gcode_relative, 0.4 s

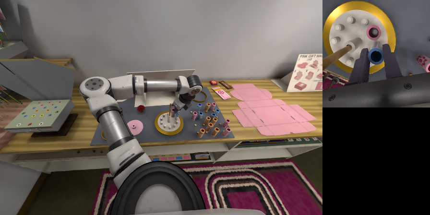R 664 -125 122, 21 16 -97, 60 -80 0, 23. Base. Head -3 48. Camera 249 -4 614, 67 -4 -74, -5 -100 0

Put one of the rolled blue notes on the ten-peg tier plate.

G91 G1 X-0.3 Y-0.1 Z-27.3 A0.0 B0.0 C0.0 S37.7
